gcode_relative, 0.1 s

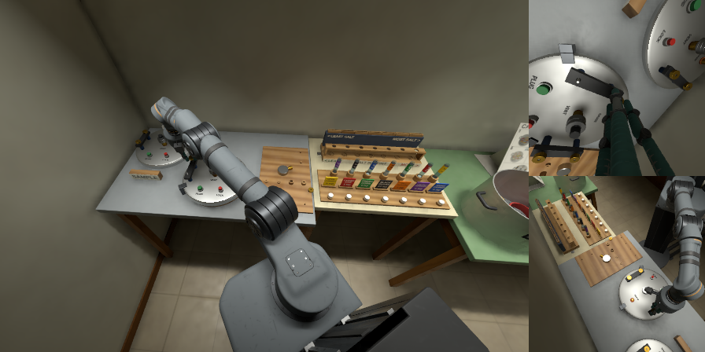R 777 120 128, 20 -7 -98, 73 68 10, 25. Base. Head -28 51. Camera 7 133 833, 55 -30 -78, -47 -88 0

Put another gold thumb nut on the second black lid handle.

G91 G1 X0.2 Y0.2 Z-1.2 A0.0 B0.0 C0.0 S14.7
